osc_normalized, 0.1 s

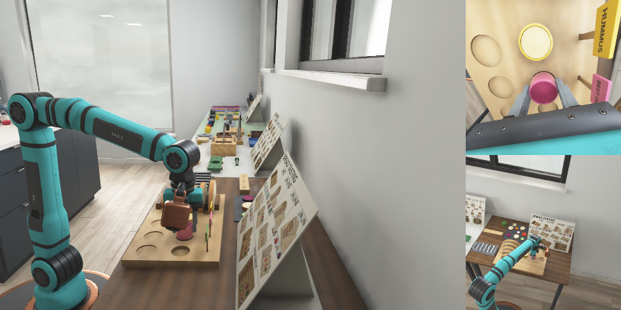R 483 -359 51, 0 0 -100, 96 -28 0, 49. Base. Camera 318 -1196 520, 34 90 -27, 94 -35 1

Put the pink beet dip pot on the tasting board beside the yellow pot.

[0.000, -0.001, -0.019, 0.000, 0.000, 0.000, 0.20, 0.000, 0.000, 0.000]
